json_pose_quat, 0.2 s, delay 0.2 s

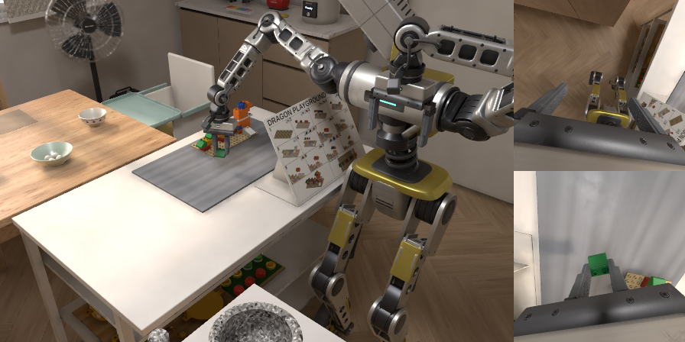R 179 -572 81, 1 1 -100, 47 -88 0, 30. L 309 147 446, 0 0 -100, 0 -100 0, 110. Base. Camera 1195 583 924, -61 -59 -52, -69 72 -1
{"right": {"position": [0.179, -0.572, 0.081], "rotation": [0.002, -0.971, -0.240, -0.004], "gripper": 0.030}, "left": {"position": [0.309, 0.147, 0.446], "rotation": [0.000, 1.000, 0.000, 0.000], "gripper": 0.110}, "base": [0.000, 0.000, 0.000]}

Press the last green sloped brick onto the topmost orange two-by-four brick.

{"right": {"position": [0.095, -0.629, 0.117], "rotation": [0.001, -0.991, -0.135, -0.001], "gripper": 0.000}, "left": {"position": [0.308, 0.147, 0.446]}}
